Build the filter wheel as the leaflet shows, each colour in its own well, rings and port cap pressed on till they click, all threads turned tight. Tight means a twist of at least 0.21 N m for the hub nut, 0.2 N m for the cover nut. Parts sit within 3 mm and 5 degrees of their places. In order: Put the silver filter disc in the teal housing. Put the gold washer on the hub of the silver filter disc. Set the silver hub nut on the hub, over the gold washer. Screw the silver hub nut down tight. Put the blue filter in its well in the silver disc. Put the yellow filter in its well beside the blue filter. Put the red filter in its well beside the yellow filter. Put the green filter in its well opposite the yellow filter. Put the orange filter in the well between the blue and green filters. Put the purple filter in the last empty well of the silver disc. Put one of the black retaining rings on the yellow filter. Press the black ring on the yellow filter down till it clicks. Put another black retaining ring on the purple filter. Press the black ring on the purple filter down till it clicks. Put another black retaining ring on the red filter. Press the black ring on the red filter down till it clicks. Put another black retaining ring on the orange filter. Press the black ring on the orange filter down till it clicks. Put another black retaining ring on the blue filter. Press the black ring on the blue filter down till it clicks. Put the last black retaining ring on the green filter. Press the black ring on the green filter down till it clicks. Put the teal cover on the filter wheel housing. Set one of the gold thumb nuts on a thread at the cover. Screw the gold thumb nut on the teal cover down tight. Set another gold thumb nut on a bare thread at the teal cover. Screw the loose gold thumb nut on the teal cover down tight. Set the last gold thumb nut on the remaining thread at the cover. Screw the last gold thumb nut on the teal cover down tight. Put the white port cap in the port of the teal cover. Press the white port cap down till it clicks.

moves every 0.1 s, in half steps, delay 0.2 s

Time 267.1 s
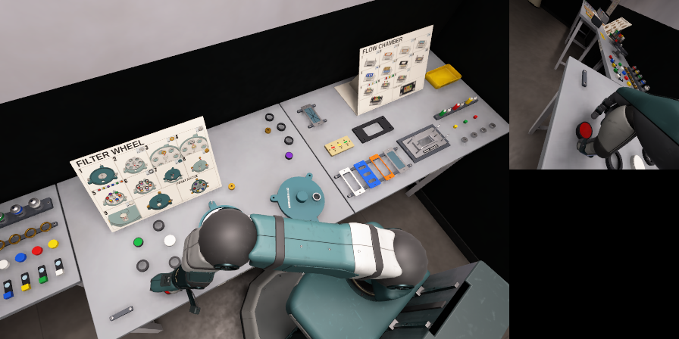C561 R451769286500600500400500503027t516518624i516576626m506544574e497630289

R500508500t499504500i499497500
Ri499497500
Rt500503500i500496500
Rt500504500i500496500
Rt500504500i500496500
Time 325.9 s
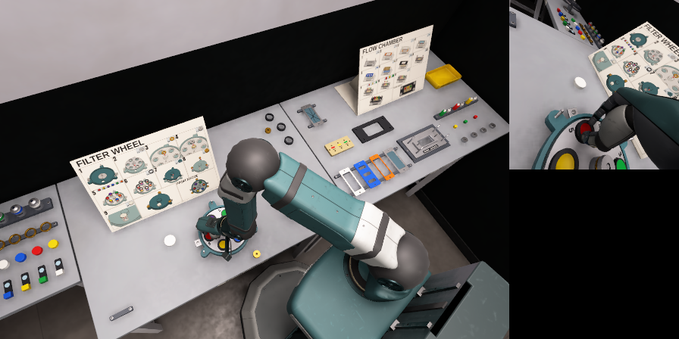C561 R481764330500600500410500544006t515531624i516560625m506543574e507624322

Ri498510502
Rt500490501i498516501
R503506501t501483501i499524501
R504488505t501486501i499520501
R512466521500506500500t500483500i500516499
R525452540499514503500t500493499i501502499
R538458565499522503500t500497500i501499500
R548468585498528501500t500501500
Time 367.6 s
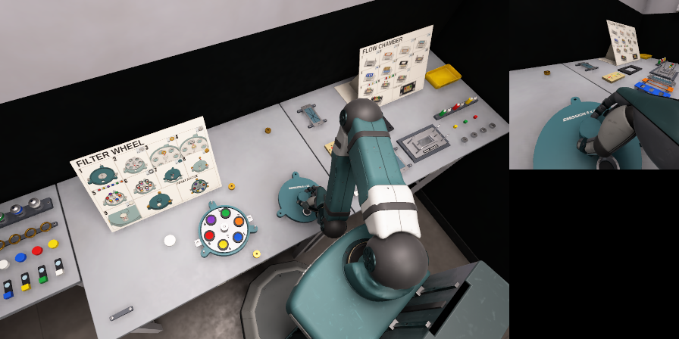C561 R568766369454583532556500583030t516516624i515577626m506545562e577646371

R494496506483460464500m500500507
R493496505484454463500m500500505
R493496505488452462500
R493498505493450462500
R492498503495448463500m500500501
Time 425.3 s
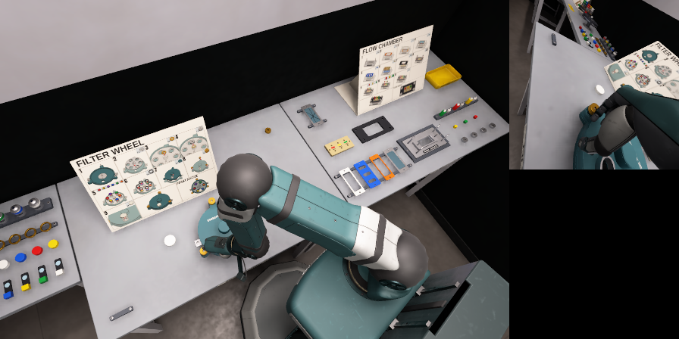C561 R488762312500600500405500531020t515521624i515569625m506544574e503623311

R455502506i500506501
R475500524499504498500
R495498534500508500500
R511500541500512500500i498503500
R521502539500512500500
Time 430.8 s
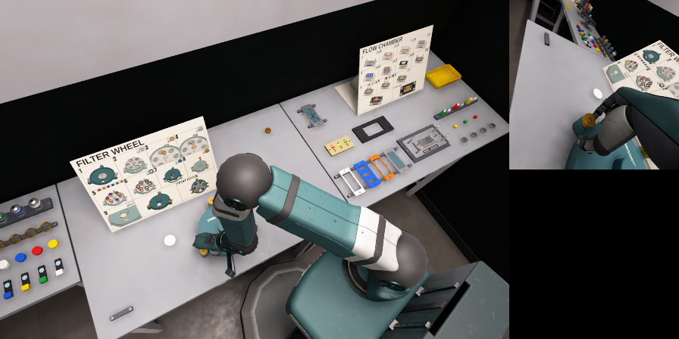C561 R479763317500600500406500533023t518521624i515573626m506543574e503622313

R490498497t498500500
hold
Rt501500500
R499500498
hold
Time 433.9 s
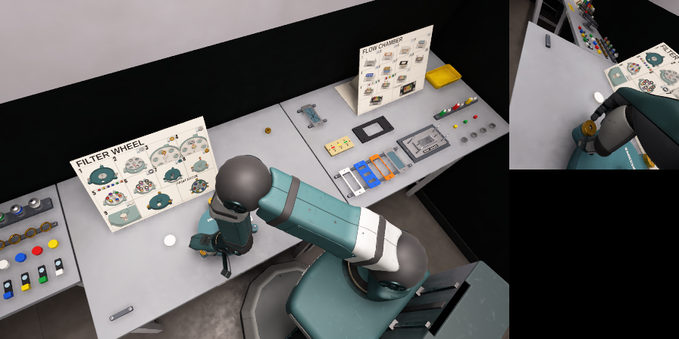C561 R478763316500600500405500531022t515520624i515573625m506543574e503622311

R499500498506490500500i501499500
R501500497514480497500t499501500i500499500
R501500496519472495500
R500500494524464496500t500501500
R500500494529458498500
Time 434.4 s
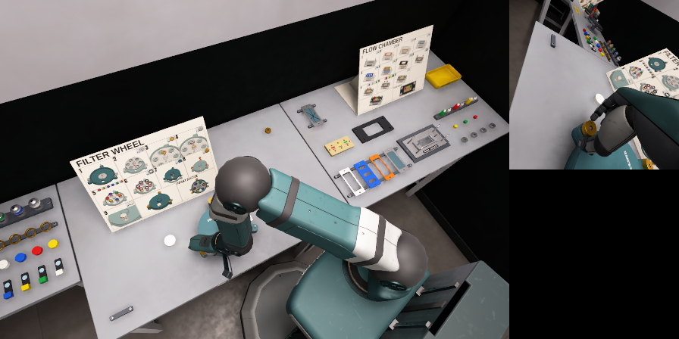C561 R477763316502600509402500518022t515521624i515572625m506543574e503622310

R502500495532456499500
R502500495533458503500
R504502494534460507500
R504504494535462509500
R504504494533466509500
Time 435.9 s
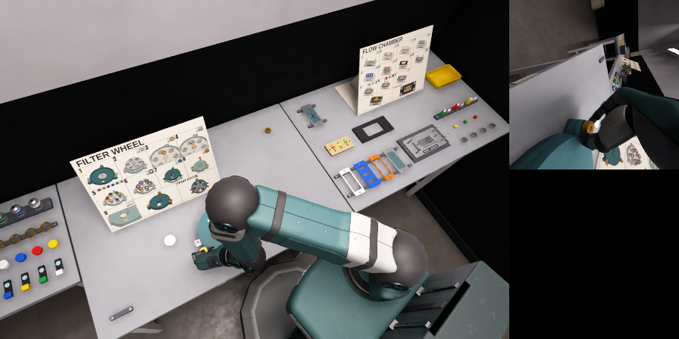C561 R478763315475581554409500458011t515527625i515564626m506543574e499631306

Rt503532487i506469485m500500497
R500500500497502499500t503533486i506467484m500500497
R499500503483516493500m500500497
R495498504468530488500m500500497
R496496506462538488500m500500497
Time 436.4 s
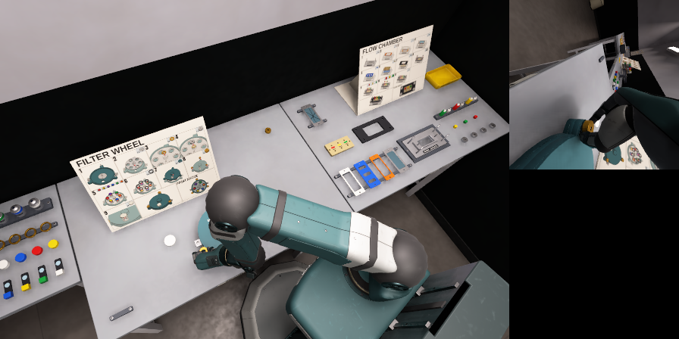C561 R478763315480584550407500463008t516530624i515562626m506544570e499629306

R496496508462540490500
R498498507466540493500m500500497
R499498509470538498500
R501498508472536499500t509532486m500500497
R502498510475534501500
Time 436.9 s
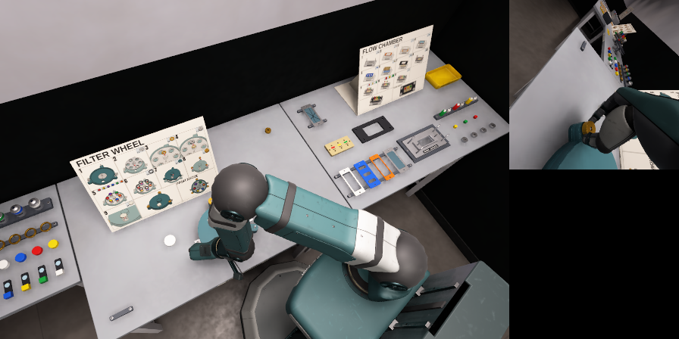C561 R477763315500598520400499502008t510529624i516561625m507544565e502623309

R503498509477532502500
R503500509480532503500t512533487m500501498
R503500509481530505500
R505500507482526504500
R505500507484524504500t513533486i505469485
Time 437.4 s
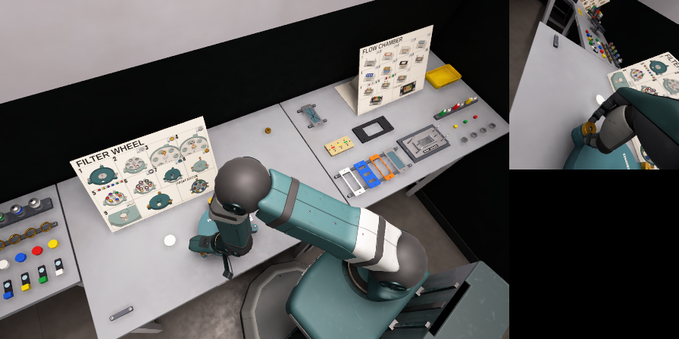C561 R477763316499600500405499531008t509529624i517561625m507545562e503622311

R505500507487522505500
R505500507491516503500
R504500505492512503500t515533486
hold
Rt513525492i503476490
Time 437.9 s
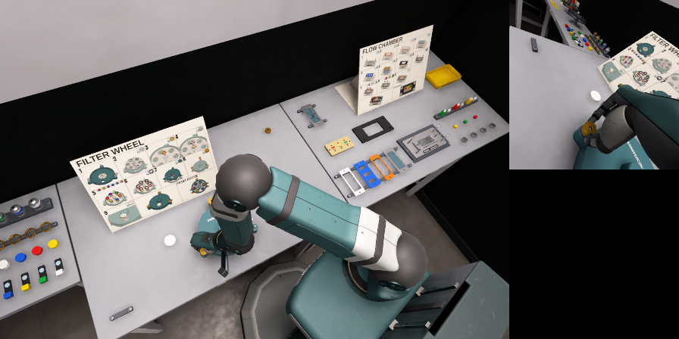C561 R477763316495599491411500545008t509530624i517561625m507545562e503622312

Rt505509498i501492497
Rt500499500i500501500
Rt500497500i500503500
R503500503t500495500i499504500
Rt504492500i499508499m500499505
Rt505495500i498508499m500499506
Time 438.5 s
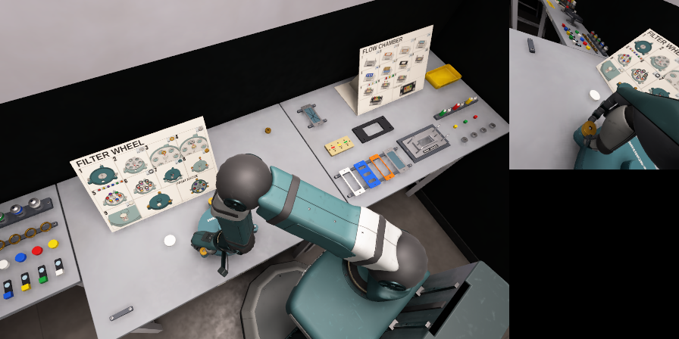C561 R478763316495599490411500546014t509526624i517566626m507545562e503622313

Rm500500506
R500500500502498499500t503501500i499502500m500500506
R499500496511482496500t502501501i500499501m500500506
R496500495519470493500t502504501i500497501
R497500497515478495500i500496500
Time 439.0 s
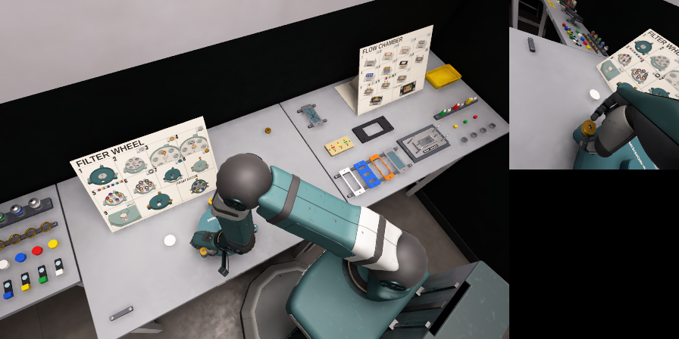C561 R478763316498600496407500537020t514522624i515572625m507544572e503622312

R499498498t501505500i500494500
Rt500505500i500494500
R500500500500500500500t500505500i500495500
Rt500500499i500494500
R500500500t500501499i500498499
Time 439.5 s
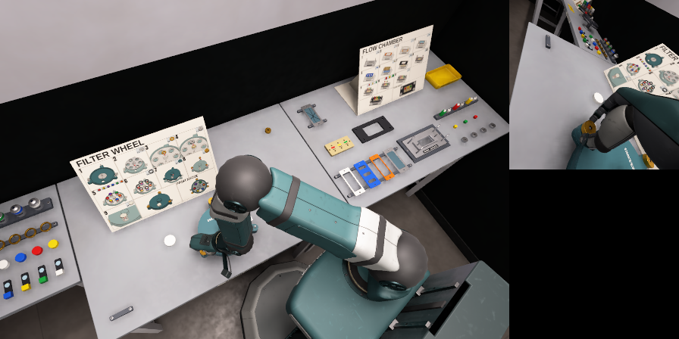C561 R477763316500600500405500531012t515527625i515564626m507544574e503622311

Rt501514496i502487496m500500499
Rt503527491i504476490m500500497
Rt503527491i504476490
Rt502518495i503483495m500500497
Ri503483494m500500497
Rt503522493i503480493m500500497
Rm500500497
Rm500500497
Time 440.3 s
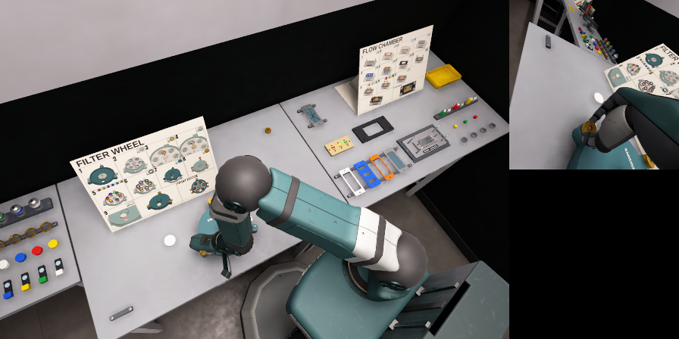C561 R477763316500600500405500531009t514529624i515563625m507544568e503622311

Rt504523492i504478491m500500497
Rt504526490i505475489m500500497
Rt501515496i502486496m500500501
Rt500501499i500499499m500500503
Rt500495500i501505500m500500504
Rt496496500i504504500m500500504
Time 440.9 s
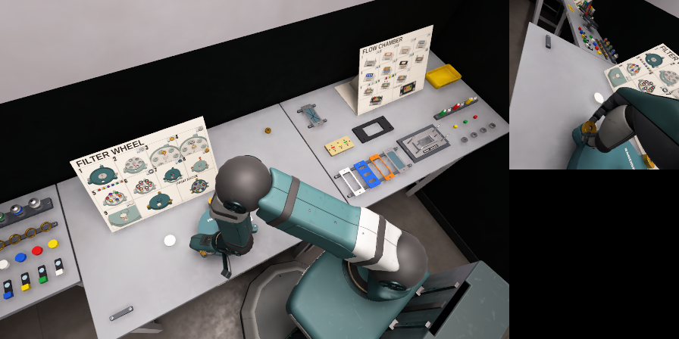C561 R477763316500600500405500531009t514529624i515563625m507544566e503622311

Rt490500500i509501500
Rt486505500i513496500m500500503
Rt487507500i512493500
Rt495509500i506492500
Rt505512499i498488498m500500501
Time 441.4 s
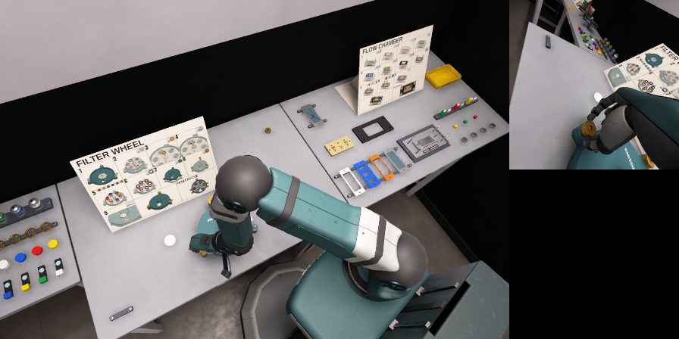C561 R477763316500600500405500531011t503528624i526564625m507544571e503622311

Rt512515498i492484495
Rt515510499m500500501
hold
Rt514509498i494489495
Rt514510498i493489495
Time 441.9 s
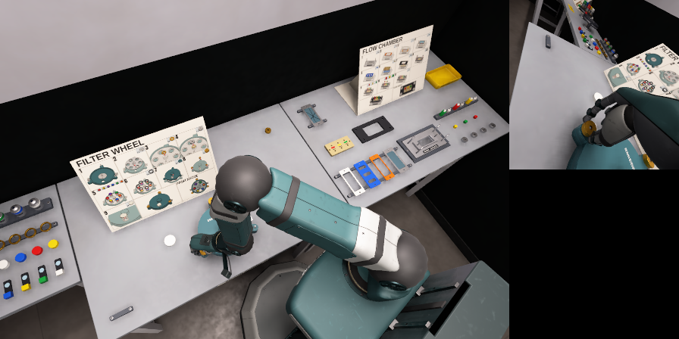C561 R477763316500600500405500531000t502535624i527557625m507544573e503622311

Rt515511497m500501501
Rt516512496i494488494
Rt518513496i495488494
Rt518514496
Ri496487495
Rt514497502i495504501
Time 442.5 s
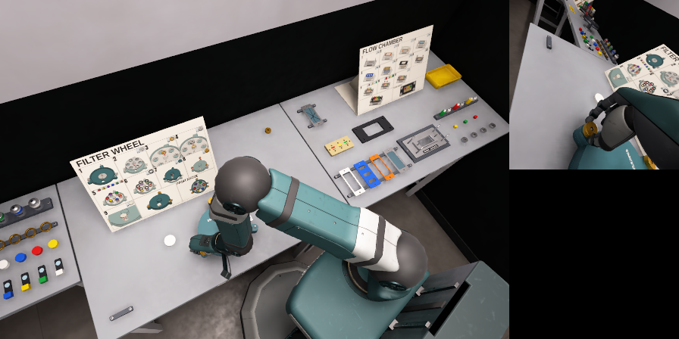C561 R477763315500600500405500530004t501533623i521559625m507545574e503622311

Rt514495502i496506501
Rt514494501i498507500
Rt505497500i501504500
R501500504t494499500i507501500
R501500502t488503500i512497500
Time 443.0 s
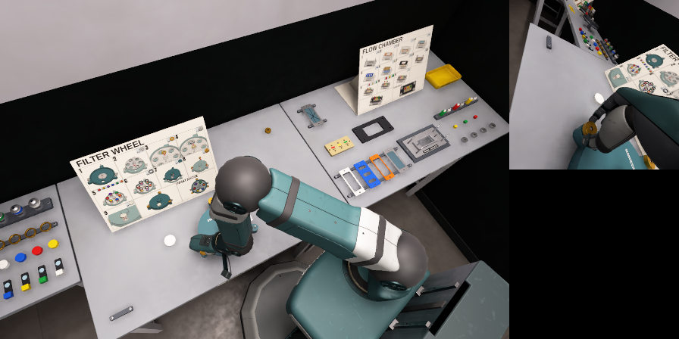C561 R477763315500600500405500531015t514526624i516566625m507545574e503622311

Rt486507500i513493500
Rt491509500i508492500
Rt500511499i500490498
Rt510514499i494486496
Rt513515497i492484494
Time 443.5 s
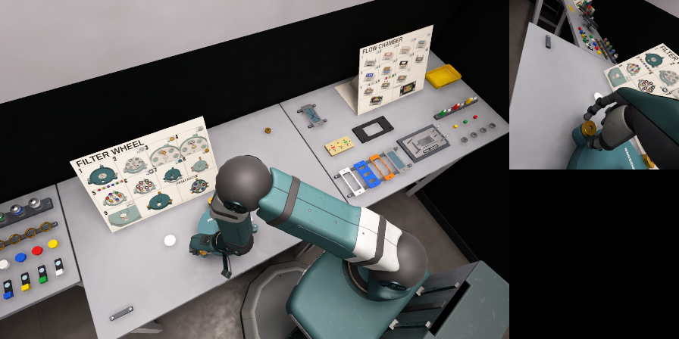C561 R477763316500600500405500531006t499532625i530560626m507545574e503622311

Rt514509499i494488496
hold
Rt514510498i494489495
Rt515511497i494488494
Rt515512496i494488494
Rt516512496i494488494
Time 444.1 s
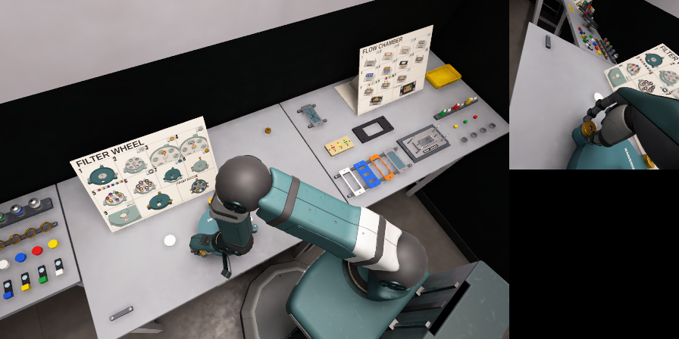C561 R477763315500600500405500531002t502534624i525558625m507545574e503622311

Rt517513496
Rt517514496
R504498505i497487495
Rt513512497i498489496
R505498507t512502500i498499499
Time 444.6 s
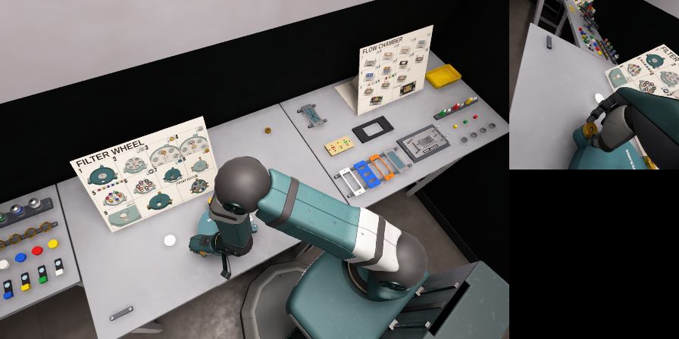C561 R477763315500600500405500530005t501532623i519559625m507545574e503622311

Rt512494501i499507500
Rt512494502
Ri498505500
Rt503498500
Rt502499500
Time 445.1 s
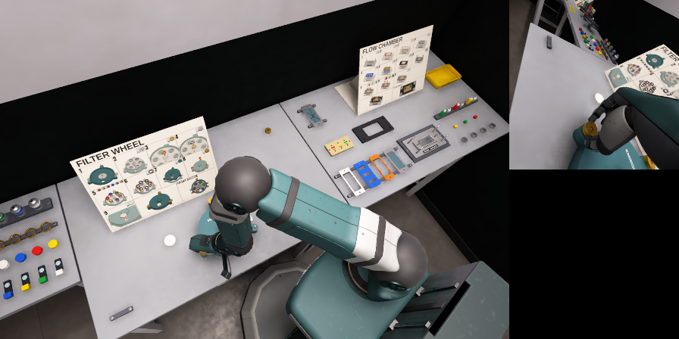C561 R477763315500600500405500531015t512526624i517566625m507545574e503622311

R500500500t499500500
Rt500501500
Rt501501500m499499501
Rt502500500i499501500
R501496502t502496500i499505500
R501482504
R506470511500504500500t501495500i500505500
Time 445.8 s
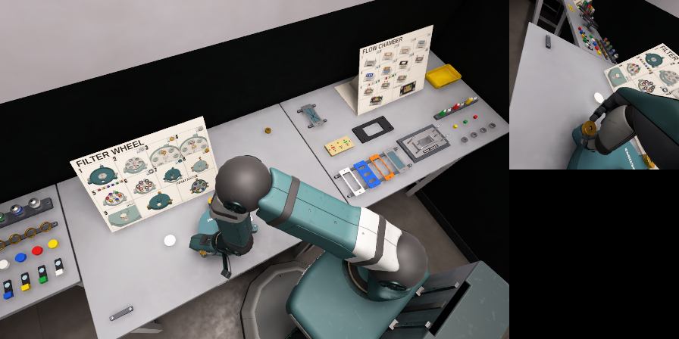C561 R477763316500600500405500531016t514525624i516568625m506544575e503622311

R517470534500510500500
R527474558500518500500
R535480579500524500500
R542488591500526500500
R544492599500528500500
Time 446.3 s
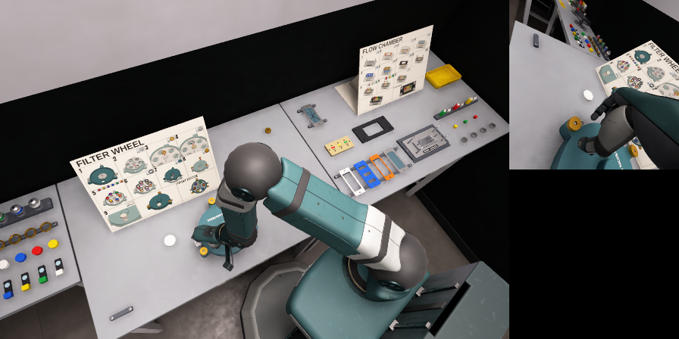C561 R483755327500600500410500543024t515520624i515573625m506544575e509615319

R545494601499528498500
R546496603499528498500
R548498602502528499500
R549500601502526499500
R548500602502526499500
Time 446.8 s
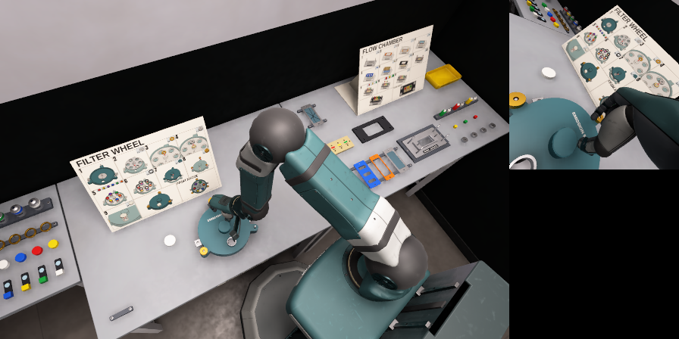C561 R493754351500600499423501563024t515520624i515573625m506544575e521613336

R548502602502526499500
R547502600502524499500
R549504599502522499500
R549504599500522500500
R547504600500522500500
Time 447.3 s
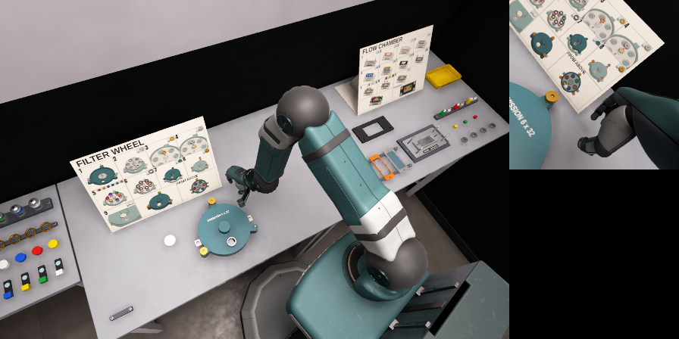C561 R506755380500600500441500581024t515520624i515573625m506544575e534615349

R549506599502520499500
R549508599502518499500
R547506600500518500500
R548508597500518500500
R548510597502516499500
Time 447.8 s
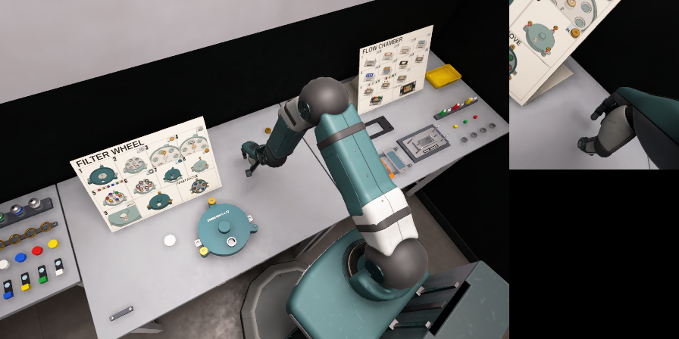C561 R518756407500600499458501591024t515520624i515573625m506544575e546620358

R548510597502514499500
R546512596502514499500
R545514594502514499500
R543516591502512499500
R539516577502510499500
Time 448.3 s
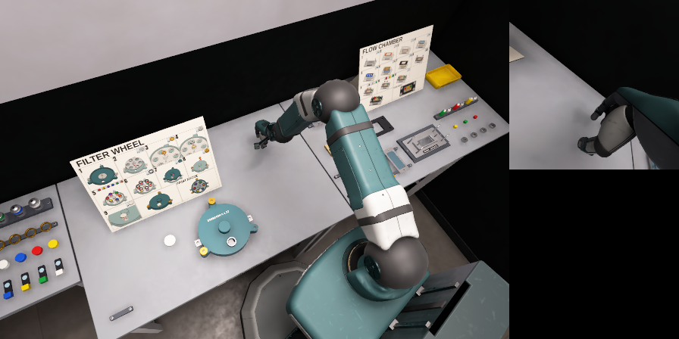C561 R530760434500600499471501596024t515520624i515573625m506544575e555631366

R531518561502508499500
R519518540
R513514523502502499500
R506508511
hold
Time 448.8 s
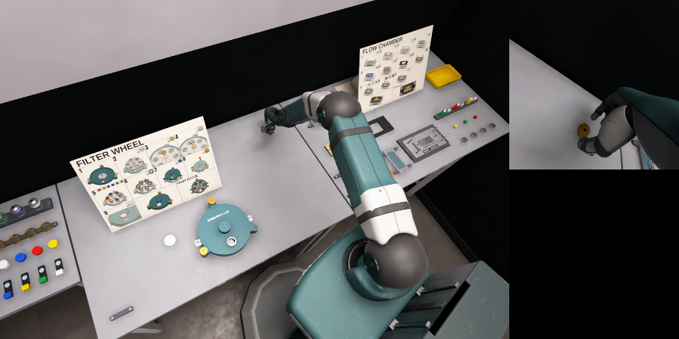C561 R537764448500600500476501597024t515520624i515573625m506544575e560642369

hold
R501508502
R499516503
R499522503
R500524500t500505500i500497500
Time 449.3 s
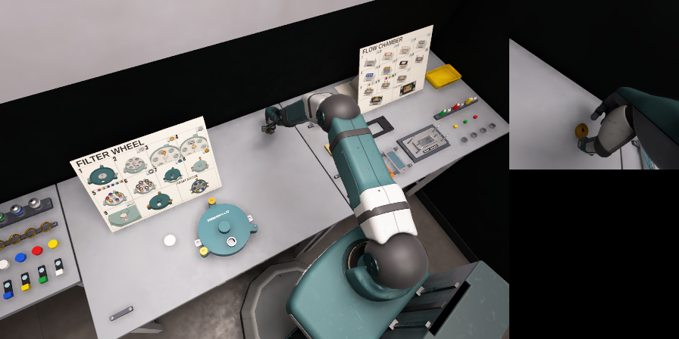C561 R538767449500600500477500597024t515520624i515573625m506544575e560644369

R500520500
R500516500t500505500i500497500
Rt500504500i500497500
Rt500504500i500497500
Ri500497500
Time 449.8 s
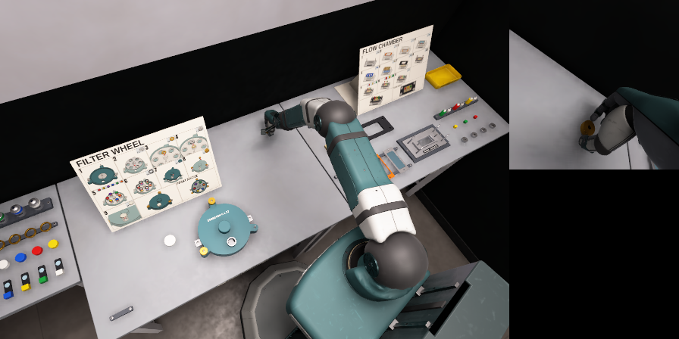C561 R538771449500600500477500597018t515525624i516571625m506544575e560649369

Rt500503500i500497500
Rt499503500i499497500
Rt499504500i499497500
Rt500501500i500502500
Rt501503499i501497499m500500499
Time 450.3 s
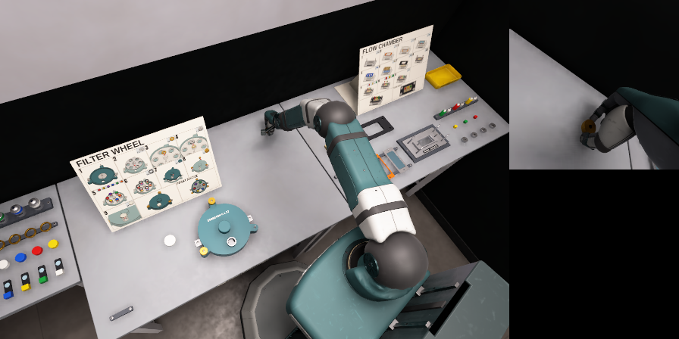C561 R537771449500600500477500597012t515529624i515567625m506544575e560649369

Rt501508498i501491498m500500497
Rt501512497i501488497
Rm500500497
Rt501512496i502489497m500500497
Rm500500497
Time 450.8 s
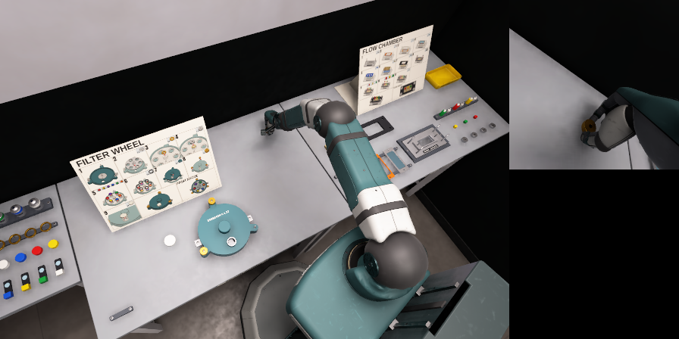C561 R537771449500600500477500597009t516531624i515565625m506544572e560649369

R500498500m500500497
R499486496t500511497m500500497
R498472490
R495464468500498500500m500500497
R492466441
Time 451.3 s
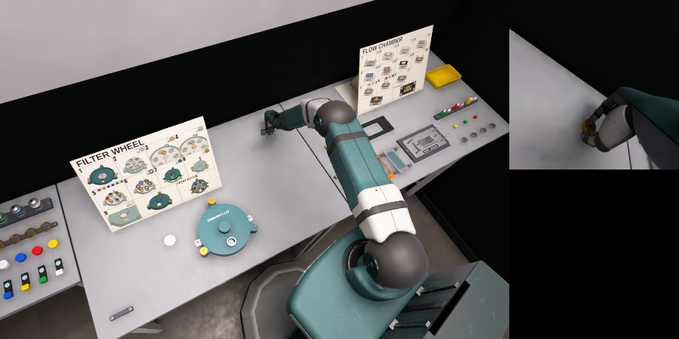C561 R537768448500600500477500597009t515531624i516566625m506544567e560645369

R488470419500496500500t501511497m500500497
R485476405500492500500
R485480399497492499500
R483484395497492499500m500501499
R483486394498490501500
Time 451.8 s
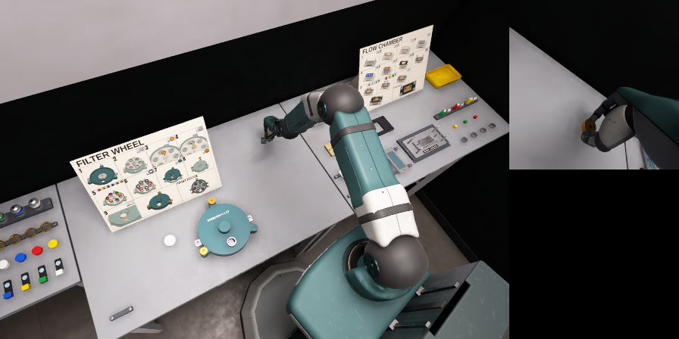C561 R534761426500600501471499596009t515531624i516566625m506544564e556628365

R483488394500490500500
R483490394498488501500
R483492394497488499500
R481494394497486499500
R481494394500486500500
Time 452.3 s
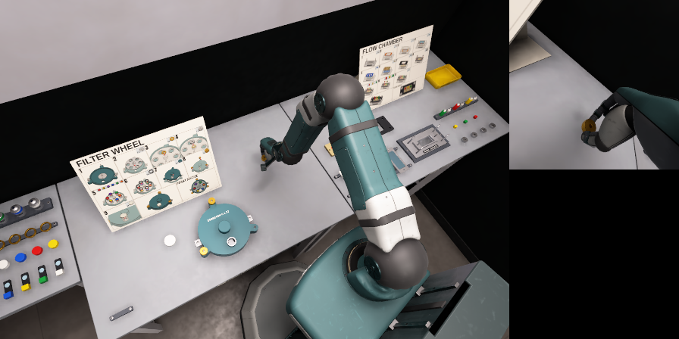C561 R530757397500600500462500592009t515531624i516566625m506545563e550618359

R483494394500484500500
R482496392498484501500
R480498392498482501500
R480498392498480501500
R481498394500478500500
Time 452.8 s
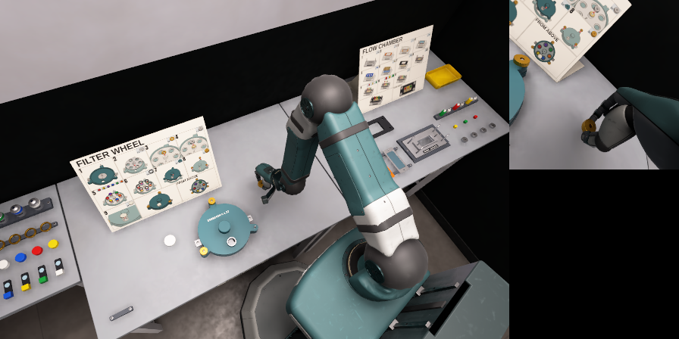C561 R526756368500600501448500585009t515531624i516566625m506545563e539616353

R482500398500476500500
R484502410498478501500
R485504424498482501500
R490504444498486501500
R493504462500490500500
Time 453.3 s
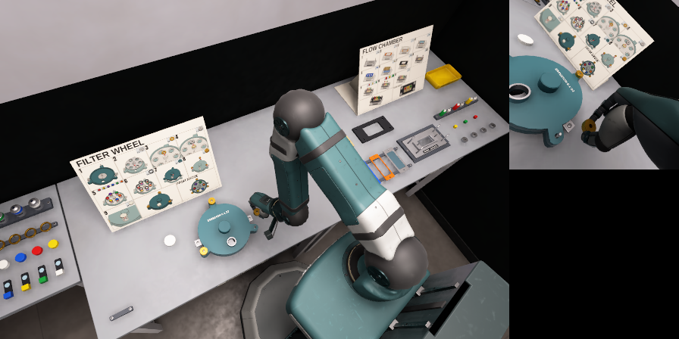C561 R522756343500600500432500573009t515531624i516566625m506545563e526620345

R495504481500494500500
R497502492
hold
hold
hold
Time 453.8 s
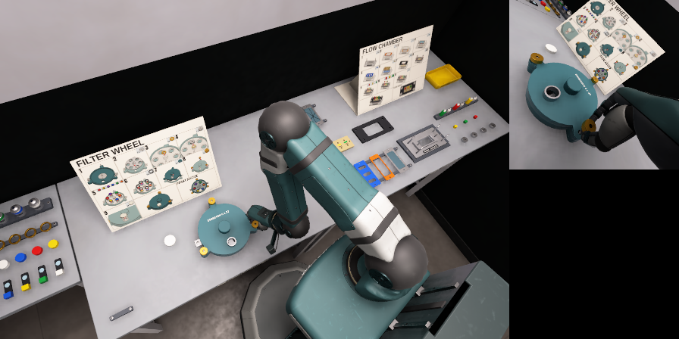C561 R521757338500600500428500570009t515531624i516566625m506545563e522621342

R500508500
R502516499
R502518499
R500518500t502508498i501491498
R500514500t500503499i500497499
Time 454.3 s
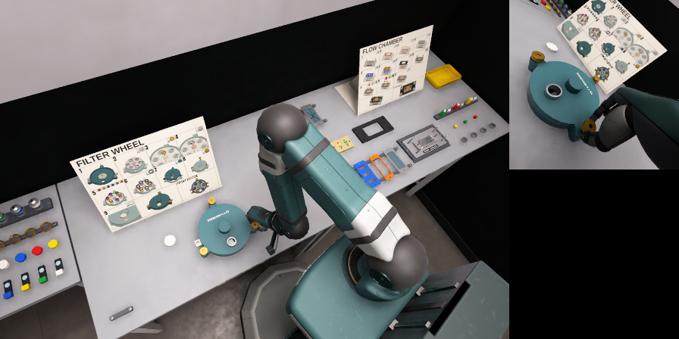C561 R521760338500600500428500570009t515531624i516566625m506545563e521625343

R500510500t500499500i500501500
R500506500t500497500i500503500
Rt500495500i500505500
Rt500491500i500507500m500499505
Ri499504500m500500506
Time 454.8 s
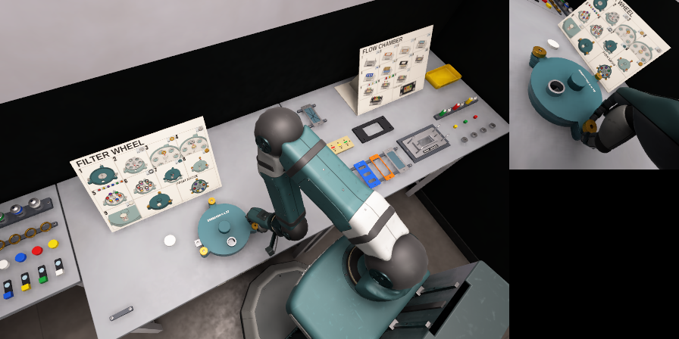C561 R521762338500600500428500570015t515527624i516570625m506545563e521627344

Rm500500506
Rm500500506
R501500497m500499505
R509500495m500500502
R519500493500502500500m500500502
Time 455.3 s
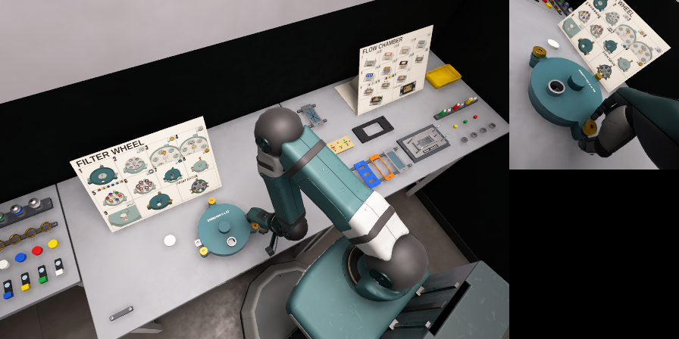C561 R522762337500600500428500570023t515521624i515573625m506544573e521627344

R525500499500508500500
R529500504500510500500
R533500492
R534500475i500496500
R515502465500496500500i501495500
